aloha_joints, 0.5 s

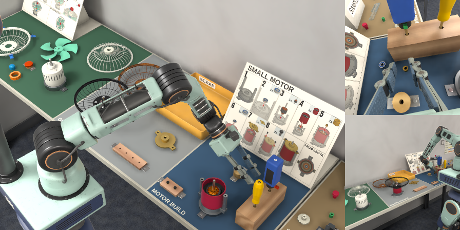R joints 21 67 23 89 -97 62 -37, 596 -251 61, 15 -74 -66, -98 -21 2, 31. Torso joints 441. Base. Camera -314 -905 1418, 46 55 -70, 76 -65 -1
[0.372, 1.168, 0.398, 1.559, -1.692, 1.091, -0.652, 0.23, 0.441, 0.000, 0.000, 0.000]

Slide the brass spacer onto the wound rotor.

[0.371, 1.212, 0.374, 1.532, -1.723, 1.064, -0.628, 0.23, 0.441, 0.000, 0.000, 0.000]
